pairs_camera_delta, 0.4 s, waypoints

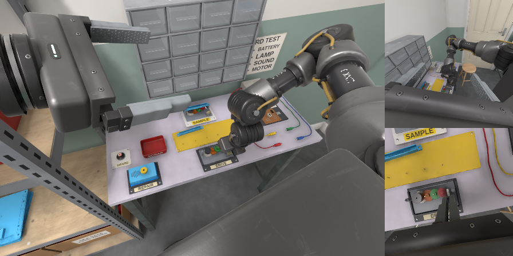R 143 78 721, -6 32 94, 95 -27 16, 4. L -44 -79 235, 79 -24 57, 47 83 -31, 110. Camera 661, 0 -62 -78

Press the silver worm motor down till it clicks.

R: position x=+1 y=+1 z=+5 rotation rx=-0.3 ry=-1.9 rz=+1.5 grip=-4 | L: position x=+3 y=+0 z=+0 rotation rx=+0.0 ry=-0.1 rz=+0.1
